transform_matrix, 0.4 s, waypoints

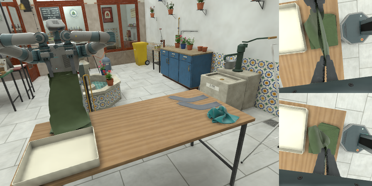R 551 -55 436, 2 0 -100, -100 1 -2, 6. L 552 99 435, 2 0 -100, -100 0 -2, 6. Base. Camera 1851 146 728, -87 31 -39, 36 93 -7
right matrix: -0.010 -1.000 0.019 0.551 -1.000 0.010 0.001 -0.055 -0.002 -0.019 -1.000 0.436; gripper: 0.006
left matrix: -0.003 -1.000 0.018 0.552 -1.000 0.003 -0.003 0.099 0.003 -0.018 -1.000 0.435; gripper: 0.006
base: 0.000 0.000 0.000

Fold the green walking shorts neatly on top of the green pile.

right matrix: -0.007 -0.993 0.115 0.602 -1.000 0.007 -0.002 -0.056 0.001 -0.115 -0.993 0.479; gripper: 0.007
left matrix: -0.006 -0.993 0.119 0.603 -1.000 0.006 0.002 0.099 -0.003 -0.119 -0.993 0.476
